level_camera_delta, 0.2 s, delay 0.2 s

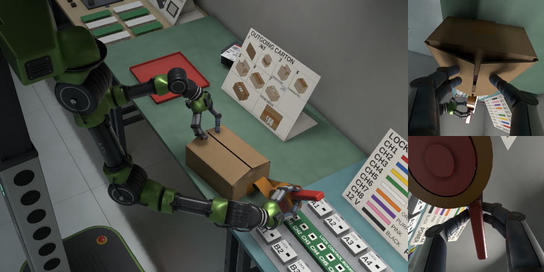R 314 1332 1120, 75 -3 66, -41 -80 43, 15, tips 0 -16 145, 12 16 146, -12 17 146. L 41 1374 1459, 30 82 -49, 76 10 64, 50, tips 0 33 145, 12 -37 146, -12 -33 146. Base. Camera 1513, 1 69 72, 100 -1 0

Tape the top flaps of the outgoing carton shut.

R490510512501500500485t500529485i500475488m500474488 L500520499499500501480t500488498i500511499m500509499 B500500500
